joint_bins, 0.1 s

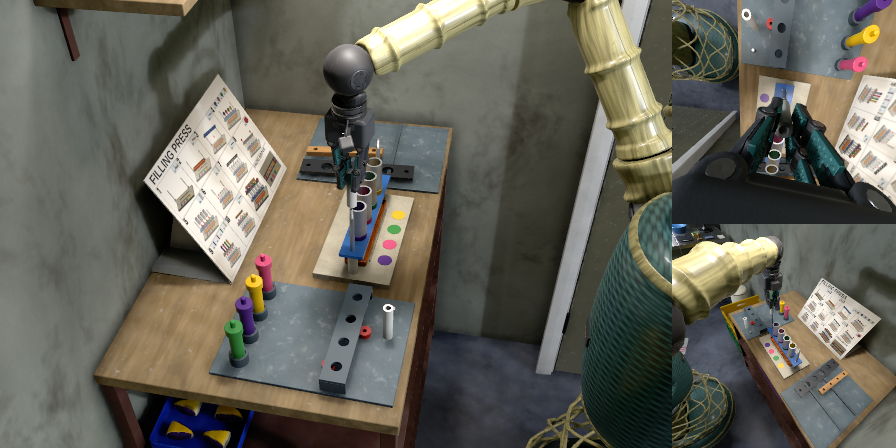R joints 153 22 42 97 -35 -77 -40, 682 -87 278, 0 0 -100, 99 -13 0, 16. Torso joints 475. Camera 405 997 1140, 21 -72 -66, -97 -25 -3

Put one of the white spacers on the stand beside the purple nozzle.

128 128 128 128 128 129 128 24 128
